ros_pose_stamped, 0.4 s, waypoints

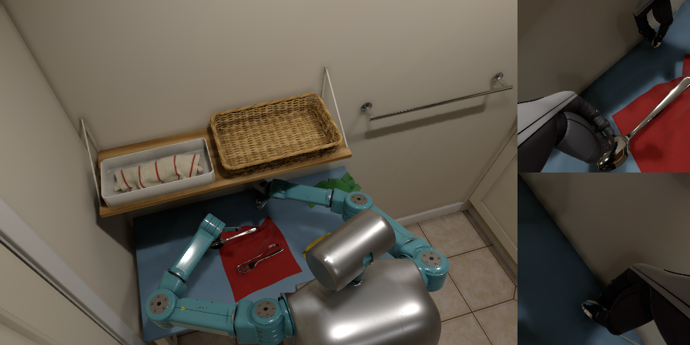R 666 95 41, 5 1 -100, 97 25 5, 0, tips 16 43 122, 21 56 124, 4 57 124. L 515 312 87, -17 -1 -99, -98 -8 17, 0, tips 16 -43 121, 22 -54 124, 4 -55 124. Base. Camera -212 324 1386, 59 -15 -79, -29 -96 -3
right_pose: {position: {x: 0.6662, y: 0.0949, z: 0.0408}, orientation: {x: 0.610, y: 0.792, z: 0.019, w: 0.016}}
right_gripper: {position: 0.0000}
right_thumb: {thumb_x: 0.0158, thumb_y: 0.0426, thumb_z: 0.1221}
right_index: {index_x: 0.0208, index_y: 0.0558, index_z: 0.1240}
right_middle: {middle_x: 0.0041, middle_y: 0.0575, middle_z: 0.1243}
left_pose: {position: {x: 0.5149, y: 0.3120, z: 0.0873}, orientation: {x: 0.732, y: -0.676, z: -0.058, w: 0.061}}
left_gripper: {position: 0.0000}
left_thumb: {thumb_x: 0.0159, thumb_y: -0.0429, thumb_z: 0.1215}
left_index: {index_x: 0.0218, index_y: -0.0541, index_z: 0.1239}
left_middle: {middle_x: 0.0040, middle_y: -0.0552, middle_z: 0.1239}
base: {forward: 0.0000, left: 0.0000, turn_left: 0.000}

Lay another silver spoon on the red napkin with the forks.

right_pose: {position: {x: 0.6660, y: 0.0950, z: 0.0411}, orientation: {x: 0.610, y: 0.792, z: 0.019, w: 0.017}}
right_thumb: {thumb_x: 0.0168, thumb_y: 0.0524, thumb_z: 0.1183}
right_index: {index_x: 0.0208, index_y: 0.0485, index_z: 0.1213}
right_middle: {middle_x: 0.0043, middle_y: 0.0542, middle_z: 0.1229}
left_pose: {position: {x: 0.4413, y: 0.2434, z: 0.0739}, orientation: {x: 0.755, y: -0.643, z: -0.080, w: 0.099}}
left_thumb: {thumb_x: 0.0176, thumb_y: -0.0529, thumb_z: 0.1174}
left_index: {index_x: 0.0208, index_y: -0.0462, index_z: 0.1204}
left_middle: {middle_x: 0.0044, middle_y: -0.0529, middle_z: 0.1223}
base: {forward: -0.0001, left: 0.0000, turn_left: 0.000}
